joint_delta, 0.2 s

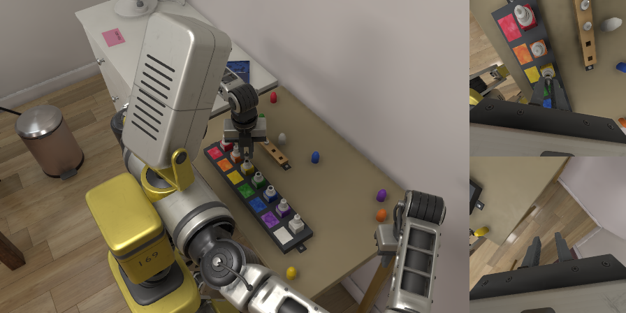R joints 115 77 -104 111 -81 97 -19, 378 -361 130, 0 0 -100, 81 -59 0, 29. L joints 93 39 -83 130 98 -95 -33, 307 108 104, 0 0 -100, 82 -57 0, 14. Torso joints 354. Base. Camera -85 -517 962, 32 56 -76, 83 -55 -6

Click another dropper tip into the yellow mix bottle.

R500500500500500499500501 L510486492513482490525487 B500500500
